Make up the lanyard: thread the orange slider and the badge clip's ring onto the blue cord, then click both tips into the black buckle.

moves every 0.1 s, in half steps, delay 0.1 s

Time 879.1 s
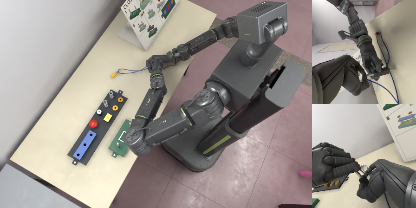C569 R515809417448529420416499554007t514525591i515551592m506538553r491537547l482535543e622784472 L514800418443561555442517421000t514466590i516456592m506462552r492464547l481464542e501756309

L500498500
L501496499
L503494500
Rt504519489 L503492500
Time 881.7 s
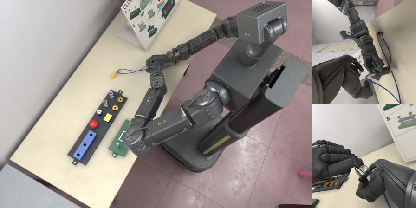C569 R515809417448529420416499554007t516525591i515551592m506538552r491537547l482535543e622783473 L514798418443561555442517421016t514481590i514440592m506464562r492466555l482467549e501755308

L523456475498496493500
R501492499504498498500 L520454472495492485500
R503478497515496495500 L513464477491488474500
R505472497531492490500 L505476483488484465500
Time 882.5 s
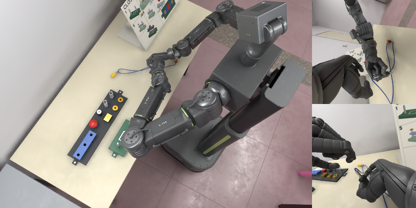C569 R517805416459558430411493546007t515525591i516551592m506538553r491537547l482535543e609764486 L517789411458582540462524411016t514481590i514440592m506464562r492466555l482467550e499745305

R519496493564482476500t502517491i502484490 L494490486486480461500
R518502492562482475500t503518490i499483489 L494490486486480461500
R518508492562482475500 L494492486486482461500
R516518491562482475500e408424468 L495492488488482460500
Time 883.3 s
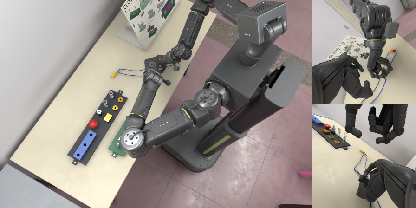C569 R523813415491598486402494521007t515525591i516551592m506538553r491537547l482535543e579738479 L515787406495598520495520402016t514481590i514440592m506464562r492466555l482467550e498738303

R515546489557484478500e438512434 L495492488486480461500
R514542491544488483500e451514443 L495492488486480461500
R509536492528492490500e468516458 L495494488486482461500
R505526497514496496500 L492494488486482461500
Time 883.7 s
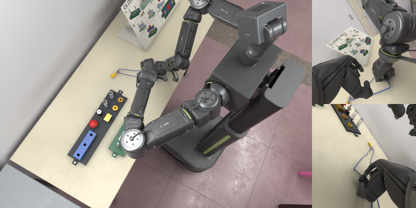C569 R525820415501599513401500512007t515525591i516551592m506538553r491537547l482535543e570740469 L514786403516598512510511401016t514481590i514440592m506464562r492466555l482467550e498736302

Rt502514493i502487492m500500499 L494494489488482462500
R503506500t501509496i501491495 L495496490488484468500
R503502500500500500500i501492495 L498496493493488478500
Ri502491495 L500498494495494488500
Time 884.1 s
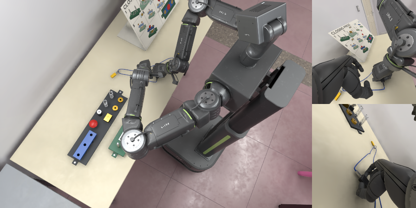C569 R525822415501599516401500511007t516525591i515551592m506538552r491537547l482535543e570741468 L514785402534593509521502402016t514481590i514440592m506464562r492466555l482467550e499735301

R503500500t501512495i502489494
Rt501513494i502487493m500500501
Rt501515493i503486492
Rt502517491i504484490 L501498501500500500500
Rt502519490i504483489
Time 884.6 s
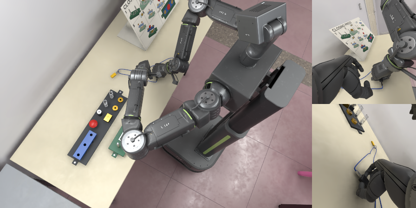C569 R526822415502599515401500511007t516525591i515551591m506538553r491537547l482535543e570741468 L514785401537593508522500402016t514481590i514440592m506464562r492466555l482467550e499735301

Rt501517492i503485491
Rt501511495i502490495
Rt500504499i500496499
Rt500499500i499500500
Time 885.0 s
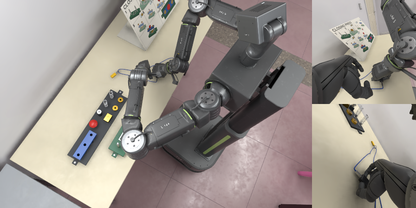C569 R526822415502599515401500511007t515525591i515551592m506538553r491537547l482535543e570741468 L513785401537593508522500402016t514481590i514440592m506464562r492466555l482467550e499735301

Rt500498500i500501500
Rt500498500i500502500
Rt500497500i500503500
Rt500494501i499508500m500500501r500499501l500500501
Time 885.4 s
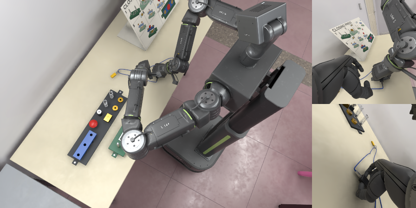C569 R526822415502599515401500511010t515523591i515552591m506538553r491537547l482535543e570741468 L513785401537593508522500402016t514481590i514440592m506464562r492466555l482467550e499735301

Rt498491501i498511500m500499505
Rt498491501i498511500m500498506r500499504l501498504
Rt498493499i499508500m500499506r500497504l501497504
Rm500500505r500499506l501499505
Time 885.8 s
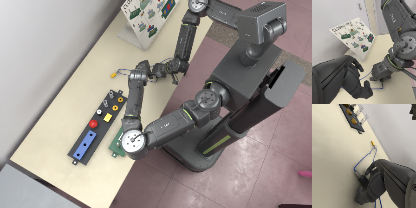C569 R526822415502599515401500511023t514515591i513564591m506536558r491535550l482534545e570741468 L513785401537593508522500402016t514481590i514440592m506464562r492466555l482467550e499735301

Rt500502499i500498500r500499505l500500504
R501498501t501511498i502490498m500501500r500500502l500500501
R503486500502500504500t502517496i503483495m500500497r500501498l500500498
R506468502500500508500t502518495i503483493r500500497
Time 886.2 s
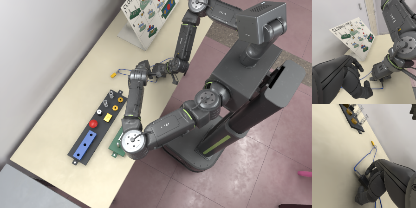C569 R526822415502599515401500511017t514519589i514559590m506537561r491534554l482533549e570741468 L513785401537593508522500402016t514481590i514440592m506464562r492466555l482467550e499735301

R512442511495496520500t500495502i499506503m500500502r500500502l500500501
R518422522490492532500t500491502i498510504r500499503l501499502e540462554
R529408537483486541500t499489502i498512504r500500502
R537402549473482543500t499496501i499504501r500500501l500500501
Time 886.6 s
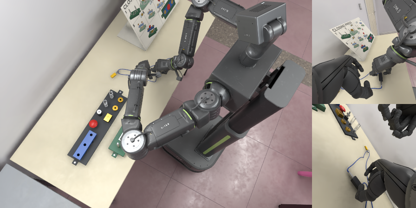C569 R527812417489599512401488508018t514519590i514561591m506537562r492533555l482532549e573738473 L513785401537593508522500402016t514481590i514440592m506464562r492466555l482467550e499735301

R542402559463480526500e634438606
R542408561456480507500i500498499e641420591 Le499500501
R536424553457482485500t500501500
R527438542460484473500
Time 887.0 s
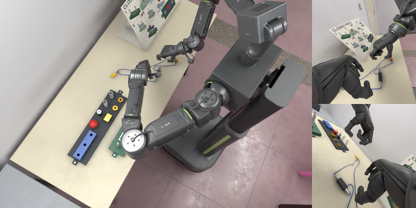C569 R533796426476596490403476502021t513516591i514562592m506537562r492534555l482532550e592728489 L514785401537593508522500402016t514481590i514440592m506464562r492466555l482467550e499735301

R519450536464486468500
R515458532467488468500
R513466525473492473500
R508474518482494481500
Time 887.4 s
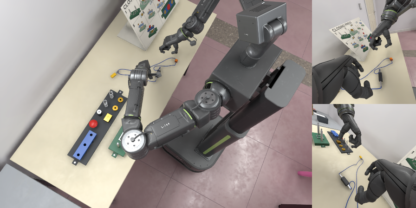C569 R537788432497594467400495496020t514517591i514562591m506537562r492534555l482532550e606707493 L513785401537593508522500402016t514481590i514440592m506464562r492466555l482467550e499735301

R506482511488498489500
R503492505
R501498501499500499500
hold
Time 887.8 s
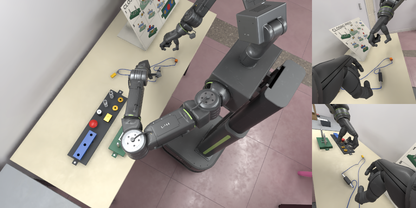C569 R538786433502593462400500496020t514517591i514562591m506537562r492534555l482532550e606702491 L514785401537593508522500402016t514481590i514440592m506464562r492466555l482467550e499735301

hold
R503498500
hold
hold
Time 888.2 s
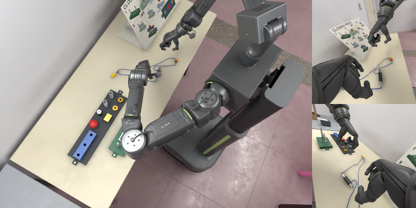C569 R537786433501593462400500495020t514517591i514562591m506537562r492534555l482532550e606701491 L513785401537593508522500402016t514481590i514440592m506464562r492466555l482467550e499735301

hold
hold
hold
hold
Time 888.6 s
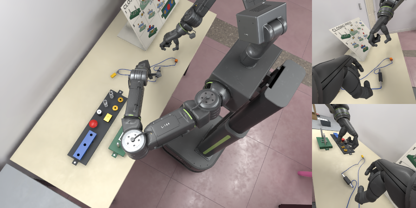C569 R538786433501593462400500495020t514517591i514562591m506537562r492534555l482532550e606701491 L514785401537593508522500402016t514481590i514440592m506464562r492466555l482467550e499735301

done
